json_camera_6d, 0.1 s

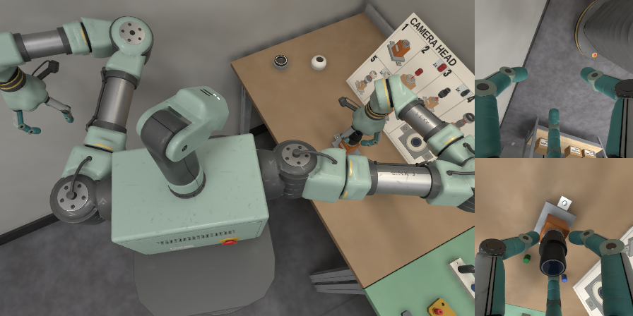R 378 -69 973, 0 39 92, 93 -34 15, 46, tips 0 -31 146, 27 16 147, -26 15 146. L -496 -111 808, -1 39 92, 99 12 -4, 81, tips 0 49 146, 42 -24 146, -42 -24 146. Base. Camera 1781, 0 -39 -92
{"right": {"position": [0.378, -0.069, 0.973], "rotation": [-0.366, -0.856, 0.366, 0.931, -0.336, 0.146], "gripper": 0.046, "thumb": [0.000, -0.031, 0.146], "index": [0.027, 0.016, 0.147], "middle": [-0.026, 0.015, 0.146]}, "left": {"position": [-0.496, -0.111, 0.808], "rotation": [0.122, -0.914, 0.387, 0.993, 0.116, -0.038], "gripper": 0.081, "thumb": [0.000, 0.049, 0.146], "index": [0.042, -0.024, 0.146], "middle": [-0.042, -0.024, 0.146]}, "base": [0.000, 0.000, 0.000]}

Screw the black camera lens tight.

{"right": {"position": [0.378, -0.068, 0.974], "rotation": [-0.749, -0.610, 0.260, 0.663, -0.687, 0.297], "gripper": 0.046, "thumb": [0.000, -0.030, 0.146], "index": [0.028, 0.016, 0.147], "middle": [-0.026, 0.015, 0.146]}, "left": {"position": [-0.496, -0.110, 0.808], "rotation": [0.121, -0.914, 0.387, 0.993, 0.116, -0.038], "gripper": 0.082, "thumb": [0.000, 0.049, 0.146], "index": [0.042, -0.024, 0.146], "middle": [-0.042, -0.024, 0.146]}, "base": [0.000, 0.000, 0.000]}
